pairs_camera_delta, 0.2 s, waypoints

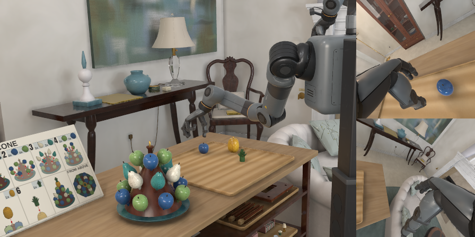R 620 -317 1866, 4 97 23, -4 -22 97, 96, tips 17 -13 122, 29 106 123, 6 107 125, -18 107 121. L 85 75 1998, 9 97 21, 93 -1 -36, 62, tips 17 -7 124, 27 -86 125, 6 -86 125, -13 -40 66. Base. Camera 645, -4 -97 -23

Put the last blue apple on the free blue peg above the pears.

R: position x=+0 y=+0 z=+0 | L: position x=+28 y=+5 z=+41 rotation rx=+1.2 ry=+4.4 rz=+2.9 grip=-1 thumb thumb_x=+0 thumb_y=+1 thumb_z=+0 index index_x=+0 index_y=+0 index_z=+0 middle middle_x=+0 middle_y=+0 middle_z=+0 ring ring_x=+0 ring_y=+0 ring_z=+0 | base forward=+0 left=+0 turn_left=+0.0
